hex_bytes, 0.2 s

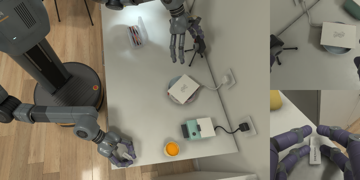R -14 882 45, 70 58 -42, -52 0 -86, 7, tips 22 -14 174, 22 12 174, -22 18 176, -22 -19 175. L 268 675 529, 45 82 -35, -62 0 -79, 151, tips 22 92 173, 22 -92 173, -22 -92 173, -22 92 173. Camera 1664, 1 91 41, 100 -1 0

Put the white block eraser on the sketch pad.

800800800800800800FFF80083B7E280079F7D280079B7CE8008657CE800800800800800800000800800800800800800800800800800800800
